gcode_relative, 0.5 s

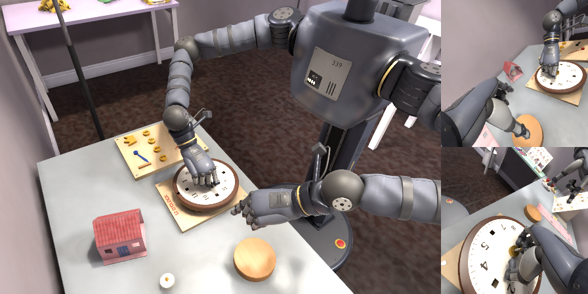R 477 -81 32, 0 -1 -100, -13 99 -1, 20, tips 17 22 107, 17 72 108, 6 43 74, -10 40 66, -22 39 59. L 487 161 155, -1 -27 -96, -79 59 -16, 64, tips 15 7 124, 15 -99 126, 6 -44 74, -10 -40 66, -22 -39 59. Base. Camera 787 428 726, -43 -60 -68, -82 57 1

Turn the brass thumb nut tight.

T1 G91 G1 X-2.6 Y2.0 Z-2.9 A0.3 B0.2 C55.2 S13.1
T1 M100 (thumb) 0.7 5.8 0.2
T1 M100 (index) 0.1 -5.1 0.0
T2 G91 G1 X0.0 Y0.0 Z0.0 A0.0 B0.0 C0.0 S64.3
